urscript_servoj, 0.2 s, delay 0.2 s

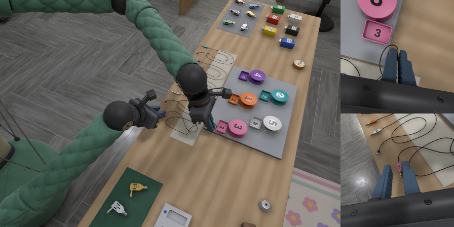R joints 44 -1 -52 93 -134 66 -10, 741 351 50, 23 75 -62, 96 -29 0, 19. L joints 72 52 -75 92 61 -72 -134, 927 370 52, 43 3 -90, 8 -100 0, 5. Torso joints 562. Camera 990 -132 739, -24 56 -79, 90 43 3
servoj([0.7620, -0.0147, -0.9099, 1.6254, -2.3411, 1.1580, -0.1726]) # right
rq_move(212) # right
servoj([1.2612, 0.9058, -1.3175, 1.6114, 1.0636, -1.2619, -2.3375]) # left
rq_move(244) # left
set_torso([0.562])

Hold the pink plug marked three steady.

servoj([0.7475, -0.0445, -0.9344, 1.5542, -2.3788, 1.0996, -0.1776]) # right
servoj([1.2614, 0.9068, -1.3171, 1.6120, 1.0668, -1.2603, -2.3457]) # left
rq_move(255) # left
